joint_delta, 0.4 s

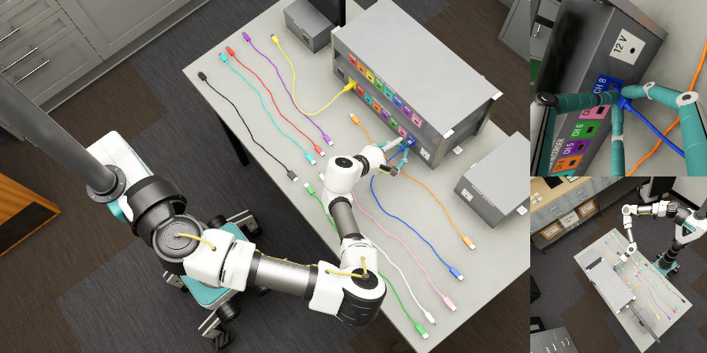R joints 78 56 -118 112 -2 -54 -71, 681 -239 52, 82 -1 -57, -57 5 -82, 6, tips 0 -4 196, 11 4 198, -11 5 198. Torso joints 395. Base. Camera 144 -611 1428, 11 38 -92, 79 -60 -15

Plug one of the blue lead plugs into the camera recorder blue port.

R505491501482509512498510t500508497i469491486m530491487 B500500500
